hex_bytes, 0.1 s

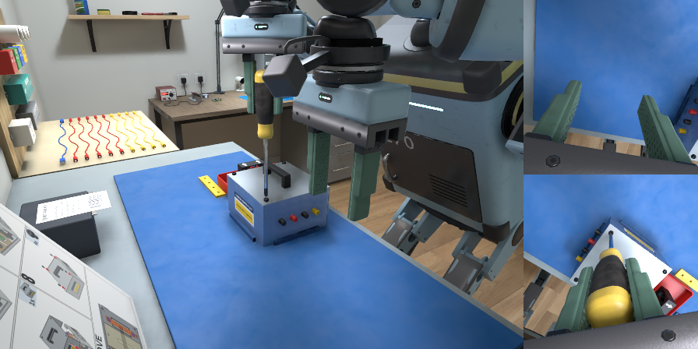R 4 107 500, -1 100 -3, -98 0 20, 29. L 80 166 322, 0 100 0, -48 0 88, 55. Base. Camera 365, 0 40 92, 100 1 0

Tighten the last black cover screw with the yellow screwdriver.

80080180081B80152EFFF8008008008008008007F6800800800
